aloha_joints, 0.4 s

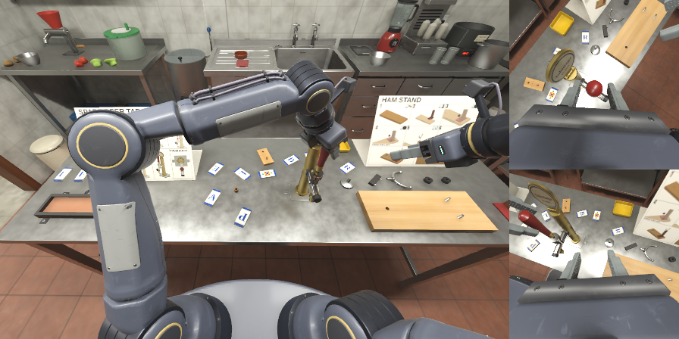R joints -14 -18 -28 97 -3 64 -43, 389 -367 333, 57 24 -79, 39 -92 0, 50. L joints -23 42 50 73 -45 66 12, 430 -193 310, 27 -45 -85, -87 -49 -1, 50. Torso joints 526. Base. Head 0 49. Camera 50 -2 657, 66 0 -75, 0 -100 0
[-0.401, 0.741, 0.864, 1.279, -0.785, 1.151, 0.206, 0.45, -0.253, -0.311, -0.485, 1.700, -0.047, 1.114, -0.757, 0.46, 0.526, 0.000, 0.000, 0.000, -0.001, 0.852]

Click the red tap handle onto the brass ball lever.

[-0.391, 0.691, 0.883, 1.277, -0.756, 1.183, 0.194, 0.45, -0.253, -0.312, -0.484, 1.700, -0.047, 1.114, -0.757, 0.46, 0.526, 0.000, 0.000, 0.000, -0.004, 0.851]
